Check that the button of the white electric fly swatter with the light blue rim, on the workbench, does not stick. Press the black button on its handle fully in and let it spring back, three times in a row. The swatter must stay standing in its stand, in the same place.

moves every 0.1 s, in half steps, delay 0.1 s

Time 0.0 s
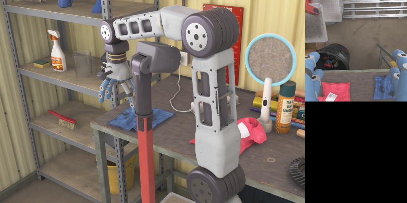C526 R472636534500600500418500558126t518426647i518574647m482574647r482426647e537560468

hold
B500503500
B500512500
B500524500
B500537500
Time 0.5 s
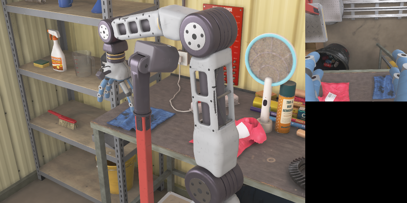C526 R470636536500600500418500558126t518426647i518574647m482574647r482426647e536560469

B500548500
B500557500
B500563500
B500567500
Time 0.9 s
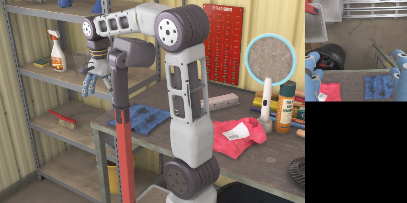C526 R453636548500600500418500558126t518426647i518574647m482574647r482426647e521560479

B500568500
B500568500
B500565500
B500560500
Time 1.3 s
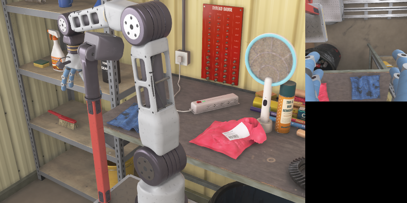C526 R430636564500600500418500558126t518426647i518574647m482574647r482426647e498560496

B500552500
B500543500
B500532500
B500520500
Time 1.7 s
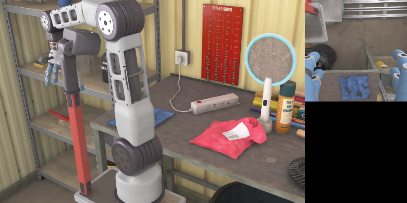C526 R413636576500600499418500558126t518426647i518574647m482574647r482426647e480560509

hold
hold
hold
hold
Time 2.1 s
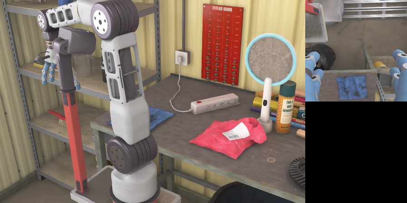C526 R411636578500600499418500558126t518426647i518574647m482574647r482426647e476560511

hold
R511502505497498500500t500502500i500498500m500498500r500502500
R524506512493494500500t500505500i500495500m500495500r500505500
R546510522485490497500t500508500i500492500m500492500r500508500
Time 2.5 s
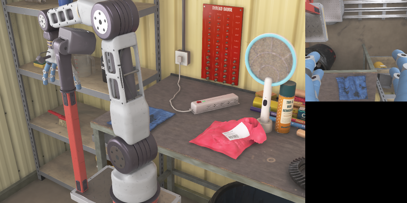C526 R412636578499600498418501557126t518428647i518572647m482572647r482428647e476560511

R566516531479486495500t500510500i500490500m500490500r500510500
R586520541476484496500t500510500i500490500m500490500r500510500
R598524544476482496500t500508500i500490500m500490500r500510500
R602524547477482494500t500506500i500489500m500489500r500511500
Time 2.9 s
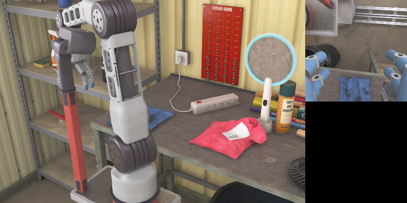C526 R426639585503599484412510547104t518440647i518560647m482560647r482440647e474560516

R602526547477482494500t500505500i500489500m500489500r500511500
R600526545477484494500t500506500i500489500m500489500r500511500
R603528545477484494500t500507500i500489500m500489500r500511500
R601528544476482493500t500508500i500491500m500491500r500509500
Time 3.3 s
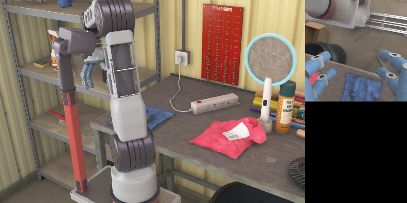C526 R447644594508595468408519534083t518448647i518547647m482547647r482453647e474562527

R600530545476482493500t500508500i500496500m500496500r500504500
R598530544476482496500t500508500i500497500m500497500r500503500
R600530545476482496500t500499499i500495499m500495499r500505499
R601530544477482494500t500510499i500478496m500478496r500522496
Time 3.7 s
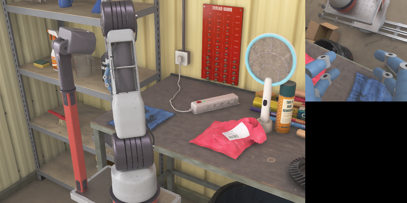C526 R468650603516587454405526518067t518457647i518540647m482540647r482460647e475566542

R599530543477482494500t500502500i500499500m500499500r500501500
R601530541477482494500t500503500i500506501m500506501r500494501
R599532543477482494500
R601532541477482494500i500505500m500505500r500495500
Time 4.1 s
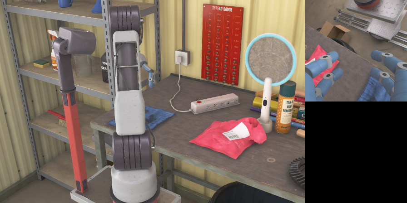C526 R492657613526577442405532499061t518461647i518538647m482538647r482462647e480576562

R601532541477482494500
R600532538475482494500
R600532538475482494500
R600534538477482494500
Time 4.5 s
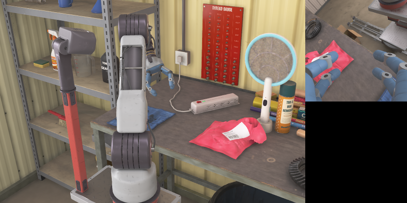C526 R511662620535566434407533484062t518461646i518539647m482539647r482461647e485584573

R601534537477480494500
R601534537476480496500
R601534534476482496500
R601534534477482494500
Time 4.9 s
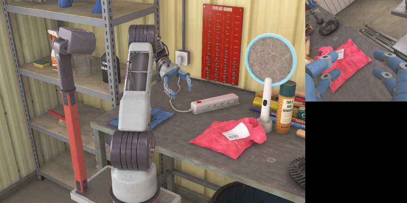C526 R532669627545554429411531467062t518461646i518539647m482539647r482461647e492596585

R602534532477482494500
R603534531477480494500
R603534528476480496500
R602534525476480496500
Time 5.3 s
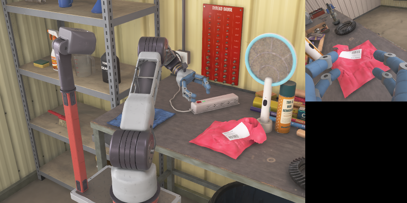C526 R554675634556540427417527451062t518461646i518539647m482539647r482461647e500611594

R605536524476482496500
R606534520477482494500
R605534517477480494500
R605532510476480496500
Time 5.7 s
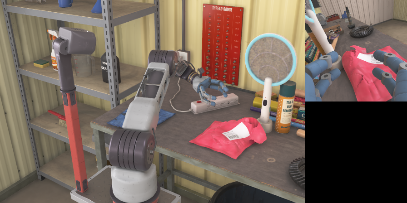C526 R576682638565526429424520438063t518461646i518539647m482539647r482461647e510627600

R606534506476480496500
R602530498476480496500
R591524493476480496500
R574520486476480496500
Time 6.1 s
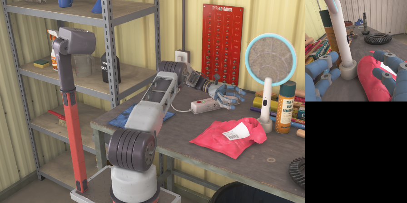C526 R597688639575512435434510426063t518461646i518539647m482539647r482461647e519639601

R554516482479482495500
R536508484483486496500
R522504489490490498500
R510502492
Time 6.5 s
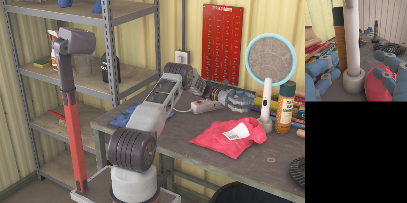C526 R608690636582501442442501418063t518461646i518539647m482539647r482461647e524641599

hold
hold
hold
R508496499t500503500i500497500m500497500r500503500
R520494492t500505500i500495500m500495500r500505500
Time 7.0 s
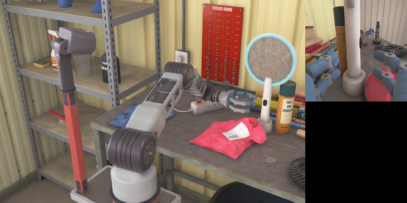C526 R609690635582500443443500418062t518461646i518539647m482539647r482461647e525640599

R540492481t500505500i500495500m500495500r500505500
R553492473i500496500m500496500r500504500
R553494469t500512498i500483497m500483497r500517497
R540498474t500502500i500497500m500497500r500503500
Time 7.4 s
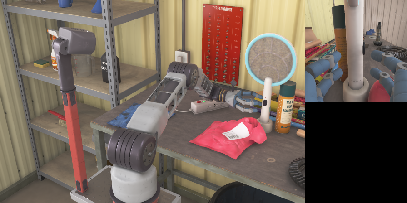C526 R618689631582500443443500418051t518466646i518533647m482533647r482467647e529639597

R527500482i500502500m500502500r500498500
R515502489t500495501i500507501m500507501r500493501
R507500493
hold
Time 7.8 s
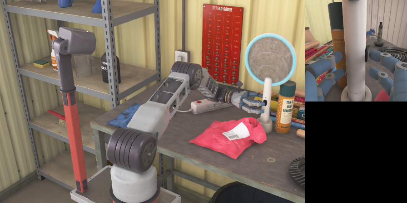C526 R623689628582500443443500418048t518468646i518532646m482532646r482468646e533638594

hold
Rt500502500i500499500m500499500r500501500
R500500500498500499500t500505500i500495500m500495500r500505500
Ri500492500m500492500r500508500
Rt500505500i500496500m500496500r500504500
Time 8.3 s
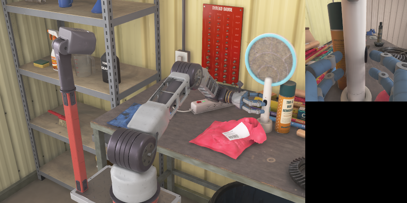C526 R623689628582500443443500418046t518469647i518531646m482531646r482469646e533638594

Rt500505500i500496500m500496500r500504500
Rt500505500i500496500m500496500r500499500
Rt500507498i500488497m500488497r500512497
Rt500518493i500472489m500473489r500528489
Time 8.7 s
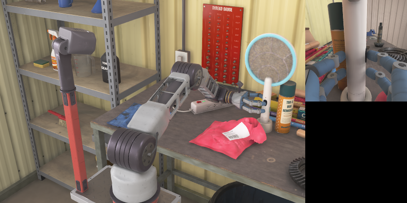C526 R623689628582500443443500418035t518475647i518526647m482525646r482474646e533638594

Rt500526488i500463482m500464482r500538482
Rt500522490i500467485m500469485r500533485
Rt500520492i500470487m500471488r500530488
Rt500518493i500471488m500472489r500528489
Ri500472488m500473489
Rt500514495i500478492m500479492r500521492
Rt500505499i500492498m500493498r500507498
Rt500499500i500500501m500500501r500500501
Ri500501500m500501500r500499500
hold
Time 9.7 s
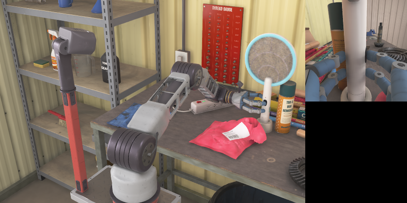C526 R623689628582500443443500418034t518475646i518525647m482524646r482474646e533638594

Rt500500499i500500499m500500499r500500499
Rt500498500i500502500m500502500r500498500
Rt500496500i500504500m500504500r500496500
Rr500497500
Rt500499500m500502500
Rt500500501i500499501m500499501r500501501
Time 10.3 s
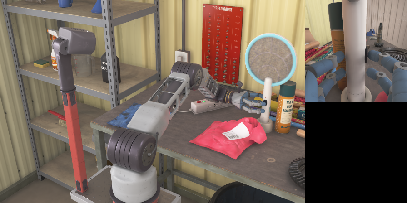C526 R623689628582500443443500418042t518471646i518529646m482528646r482471646e533638594

Rt500503501i500496501m500496501r500504501
Rt500504500i500495500
Rt500505500i500494500m500495500r500505500
Rt500503499i500494498m500495498r500505498
Rt500512496i500482494m500482494r500518494
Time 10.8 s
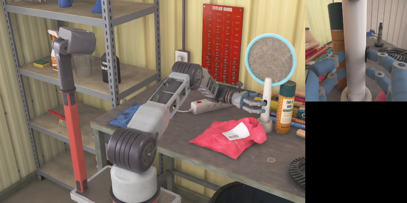C526 R623689628582500443443500418036t518475647i518526647m482525647r482474647e533638594

Rt500520492i500470487m500471487r500530487
Rt500521492i500470487m500470487r500531487
Rt500515495i500477492m500478492r500523492
Rt500505499i500492498m500493498r500508498
Rt500499500i500501500m500501500r500499500
Rt500499500r500499500
Rt500499500i500501500m500501500r500499500
Rt500499500i500501500m500501500r500499500
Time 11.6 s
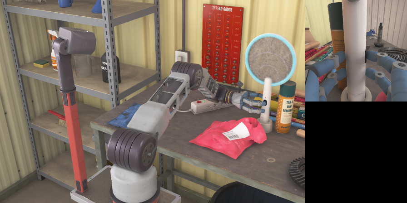C526 R623689628582500443443500418036t518474646i518526646m482525646r482473646e533638594

Rt500497500i500503500m500503500r500497500
Rt500496500i500504500m500504500r500496500
Rt500498500m500503500r500497500
Rt500499500m500503500r500499500
Rt500501500i500498500m500499500r500501500
Rt500504500i500495500m500496500r500504500
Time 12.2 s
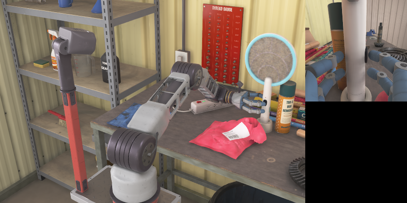C526 R623689628582500443443500418043t518471646i518530646m482529646r482470646e533638594

Rr500504500
Rt500504500i500495500m500496500r500504500
Rt500504500i500496500m500497500r500504500
Rt500505499i500492498m500493499r500508498
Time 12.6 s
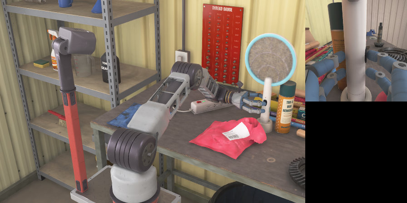C526 R623689628582500443443500418035t518475646i518526647m482525646r482474646e533638594

Rt500516495i500476491m500477492r500524492
Rt500526489i500462482m500464483r500536483
Rt500524490i500465484m500467485r500534485
Rt500520491i500470486m500471487r500530487
Rt500518493i500473489m500474489r500526489
Rt500516494i500475490m500476491r500524491
Rm500477491
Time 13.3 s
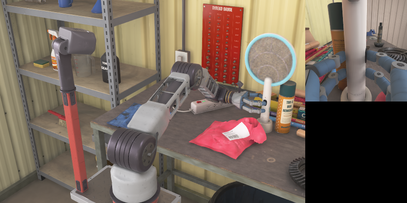C526 R623689628582500443443500418031t518477646i518524646m482523646r482476646e533638594

Rt500512496i500481494m500482494r500518494
Rt500504499i500493499m500494499r500506499
Rt500499500i500501500m500500501r500500501
Rm500501500r500499500
hold
Rt500500499i500500499m500500499r500500499
Rt500498500i500502500m500502500r500498500
Rt500495500i500505500m500506500r500495500
Ri500505500
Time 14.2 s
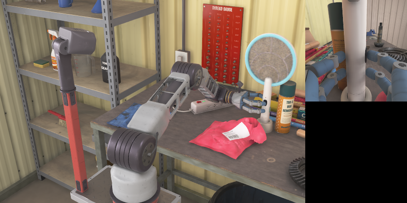C526 R623689628582500443443500418037t518474646i518527646m482525646r482473646e533638594

Ri500503500r500497500
R499500502t500498500m500502500
R494500505t500495500i500504500m500505500r500496500
R486500510t500492500i500507500m500508500r500492500
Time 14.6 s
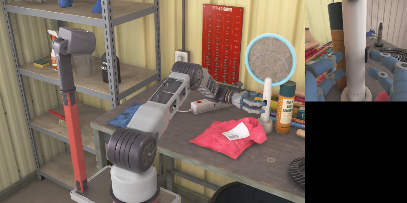C526 R623689628582500443443500418046t518469646i518531646m482531646r482469646e533638594

R472500519t500490500i500510500m500510500r500489500
R458500529t500489500i500511500m500511500r500488500
R441502542t500491500i500510500m500510500r500491500
R432500548r500494500
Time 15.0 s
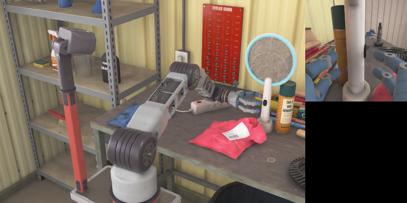C526 R617689632582500443443500418066t518458646i518540646m482541646r482459647e530639596

R431500550m500503500
R440500541
R458502529
R473500518
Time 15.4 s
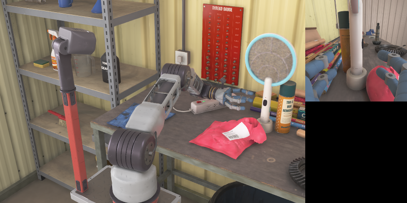C526 R604689641582500443443500418078t518453646i518547646m482547646r482453647e522642601

R487500508
hold
hold
hold
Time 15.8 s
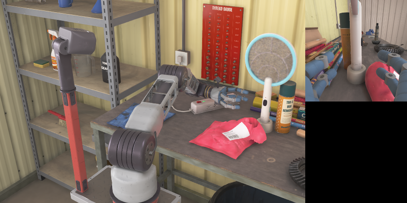C526 R600689643582500443443500418078t518453646i518547646m482547646r482453647e520643602

hold
hold
hold
hold
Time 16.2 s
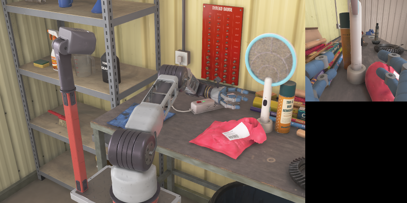C526 R600689643582500443443500418078t518453646i518547646m482547646r482453647e520643602

hold
hold
hold
hold
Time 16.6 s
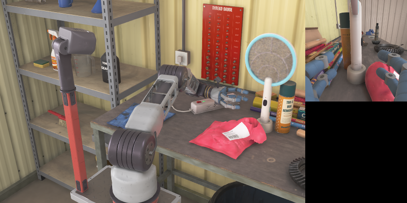C526 R600689643582500443443500418078t518453646i518547646m482547646r482453647e520643602

done
